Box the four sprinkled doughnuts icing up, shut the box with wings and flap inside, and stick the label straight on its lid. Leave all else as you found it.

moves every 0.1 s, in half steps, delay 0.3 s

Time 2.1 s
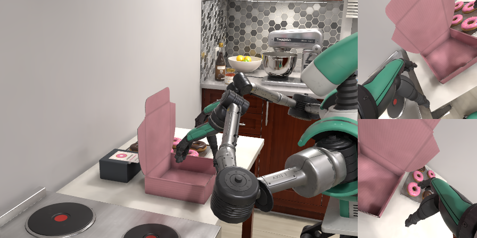C518 R529638633501600500410501543096t515488623i521606624m504606625r487607622l472604602e620621662 L514631551501600500590499457096t515512623i521394624m504394625r487393622l472396602e528612460

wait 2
Ri501500500r500489501l500498501
Ri502500500m501500500r500458494l502476507
Rm502500500r502436467l506446496
Rm502500500r503447447l507438468
Ri501500500r502475452l504461454
Rl501487464
Rl501500483
Rr500500498l501500495
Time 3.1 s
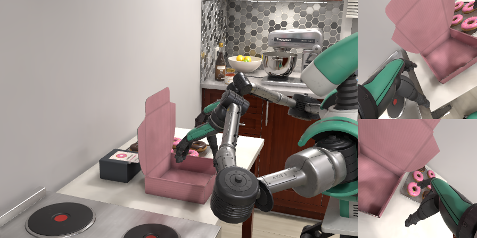C518 R529638633501600500410501543096t515488623i523606624m506606625r490539574l478539578e620621662 L514631551501600500590499457096t515512623i521394624m504394625r487393622l472396602e528612460

Rl501500496
Rl500500498 Li501500500r500511501l500502501
Li502500500m501500500r500542494l502524507
Lm502500500r502564467l506554496
Li502500500r503553447l507562468
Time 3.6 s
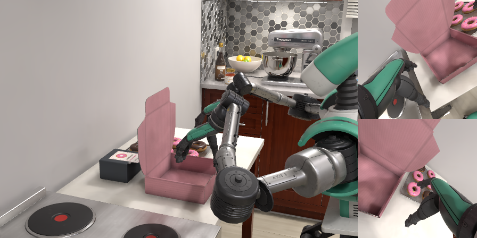C518 R529638633501600500410501543096t515488623i524605624m506606625r490540567l479539560e620621662 L514631551501600500590499457096t515512623i521394624m504394625r487393622l472396602e528612460

Lr502525453l504540454
Lr501504475l502513464
hold
Lr500500498
R501500498 Lr500500498l501500498
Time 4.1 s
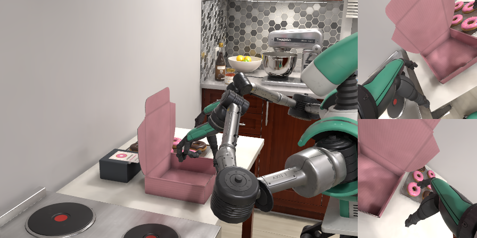C518 R529638633501600500410501543096t515488623i524605624m506606625r490540567l478539560e620621662 L514631551501600500590499457096t515512623i524395624m506394625r490460571l478462570e528612460

R501500494495500502500
R502500486486502503500 Ll500500498
R501500477477504503500e510502502 Ll500500498
R502500466468506504500e512500503
R504498456458508506500e517500505
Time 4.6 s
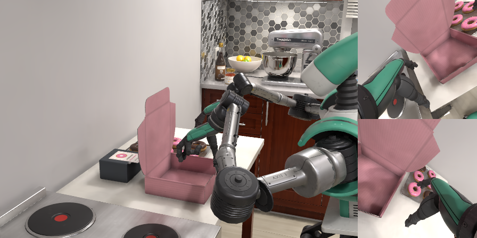C518 R529638630499600494410502544096t515488623i524605624m506606625r490540567l478539560e620621662 L514632551501600500590499457096t515512623i524395624m506394625r490460566l479461561e528612460

R508494447447512506500e522502505 Ll500500499
R509486439437514504500e525502507
R512474431430518500500e526502505
R516464428421522497500e530500506
R517448429412524493500e534500506
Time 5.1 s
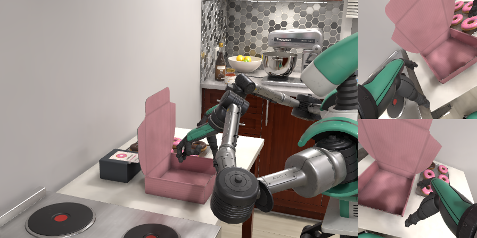C518 R530637617493590458414516548096t515488623i524605624m506606625r490540567l478539560e625621663 L514631552501600500590499457096t515512623i524395624m506394625r490460566l478461560e528612460

R520434433402528486500e537502505
R521418441396530479500e540500504
R520406454388532472500e541496505
R518396468382532465500e544496504
R514390487380532455500e542496503
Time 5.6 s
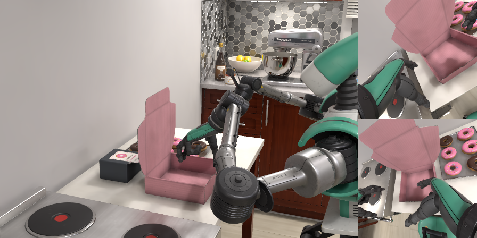C518 R534618597480527406431564533096t515488623i524605624m506606625r490540567l478539560e633622665 L514631552501600500590499457096t515512623i524395624m506394625r490460566l478461560e528612460

R509388508377530447500e543492501
R503396528375528442500e543490501
R499408543372526438500e541488500
R495424557372522434500e544486499
R491442568371518431500
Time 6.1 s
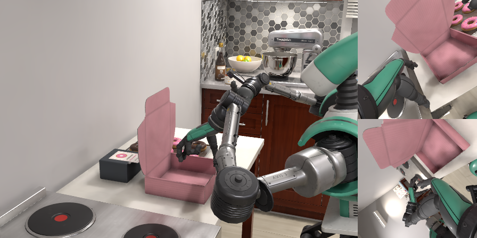C518 R535590597451454427463588469096t515488623i524605624m506606625r490540567l478539560e644619665 L514631552501600500590499457096t515512623i524395624m506394625r490460566l478461560e528612460

R489460571372516432500
R487482571376514434500
R489500567379512437500
R490516563383512439500
R493530556388514441500
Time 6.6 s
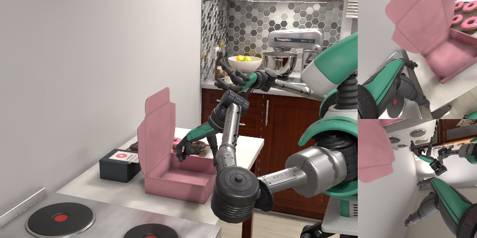C518 R532577616411455500489522403096t515488623i524605624m506606625r490540567l478539560e654614665 L514632551501600500590499457096t515512623i524395624m506394625r490460566l478461560e528612460

R498538545396514444500
R502544536402514449500
R506546527409514454500
R508548521418516458500
R512546514429516463500
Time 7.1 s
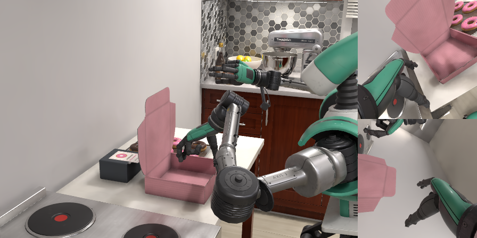C518 R530587630406521525467441426096t515488623i524605624m506606625r490540567l478539560e661609664 L514632551501600500590499457096t515512623i524395624m506394625r490460566l478461560e528612460

R512542507440514468500
R513536506449514472500
R512530503460512476500
R511522500470510483500
R507516499481506488500
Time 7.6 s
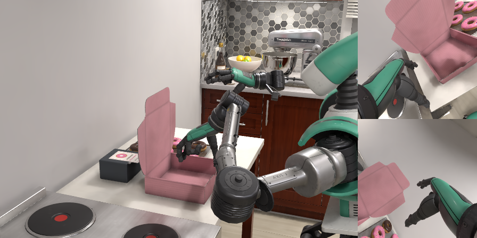C518 R533601633422561511438425476096t515488623i524605624m506606625r490540567l478539560e664604663 L514632551501600500590499457096t515512623i524395624m506394625r490460566l478461560e528612460

R504508500490502493500
hold
hold
hold
B501498502
